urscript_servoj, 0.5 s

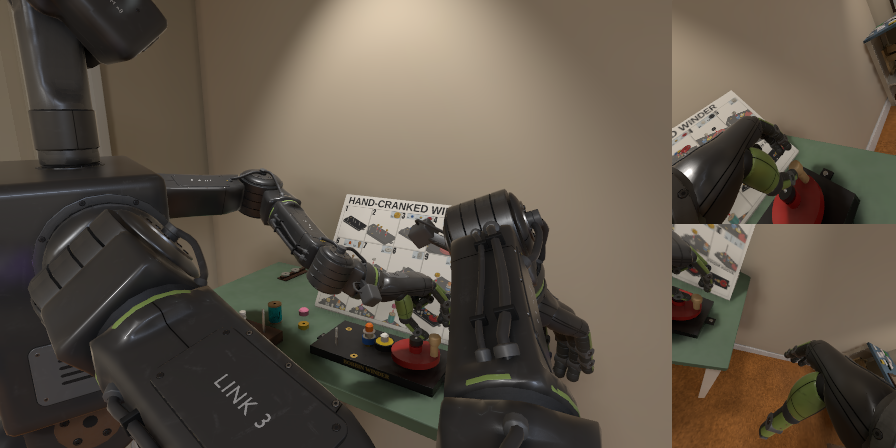R joints 41 76 -29 125 64 -79 42, 433 -332 966, -1 0 -100, 100 1 -1, 96, tips 15 -12 123, 21 106 124, 4 106 125, -13 107 122, -28 104 102. L joints 86 11 -107 102 13 -71 104, 535 -89 898, 44 -17 -88, -86 19 -47, 28, tips 15 -25 124, 23 -68 125, 6 -68 125, -10 -40 66, -21 -39 60. Torso joints 377. Base. Camera 17 -589 1264, 52 82 -24, 85 -53 -1
servoj([0.7098, 1.3203, -0.5005, 2.1886, 1.1174, -1.3837, 0.7288]) # right
rq_move(0) # right
set_thumb([0.015, -0.012, 0.123]) # right
set_index([0.021, 0.106, 0.124]) # right
set_middle([0.004, 0.106, 0.125]) # right
set_ring([-0.013, 0.107, 0.122]) # right
set_little([-0.028, 0.104, 0.102]) # right
servoj([1.5011, 0.1906, -1.8712, 1.7776, 0.2301, -1.2434, 1.8209]) # left
rq_move(180) # left
set_thumb([0.015, -0.025, 0.124]) # left
set_index([0.023, -0.068, 0.125]) # left
set_middle([0.006, -0.068, 0.125]) # left
set_ring([-0.010, -0.040, 0.066]) # left
set_little([-0.021, -0.039, 0.060]) # left
set_torso([0.377])
set_base([0.000, 0.000, 0.0000])

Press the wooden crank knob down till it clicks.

servoj([0.7121, 1.3197, -0.4993, 2.1880, 1.1177, -1.3849, 0.7282]) # right
servoj([1.4592, 0.1989, -1.8938, 1.8041, 0.0613, -1.2896, 1.8925]) # left
set_thumb([0.017, -0.026, 0.124]) # left
set_index([0.024, -0.070, 0.126]) # left
set_middle([0.006, -0.069, 0.125]) # left
set_little([-0.022, -0.039, 0.059]) # left
set_base([0.000, 0.000, -0.0005])
